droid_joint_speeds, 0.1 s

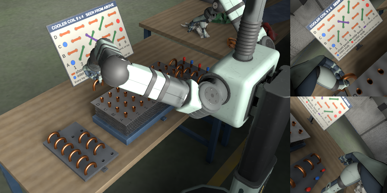R joints 140 -7 -61 116 -60 0 -15, 466 -378 1117, 0 1 -100, 100 1 0, 81, tips 13 -10 103, 18 89 104, 3 90 105, -11 90 102. L joints 132 45 46 99 42 -3 -32, 578 235 1097, -1 -18 -98, -100 1 1, 7, tips 12 -15 106, 17 -34 97, 4 -35 93, -8 -27 57. Torso joints 802. Base. Camera -271 883 1838, 51 -59 -63, -75 -66 0

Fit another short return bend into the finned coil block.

[0.00, 0.00, 0.00, 0.00, 0.00, 0.00, 0.00, 0.00, 0.000, 0.000, 0.000, 0.000, 0.000, 0.000, 0.000, 0.000, 0.000, 0.000, 0.000, 0.000, -0.12, -0.56, 0.27, 0.06, 0.14, 0.16, 0.62, 1.00, 0.000, 0.000, 0.000, 0.000, 0.000, 0.000, 0.000, 0.000, 0.000, 0.000, 0.000, 0.000, -0.001, 0.000, 0.000, 0.00]
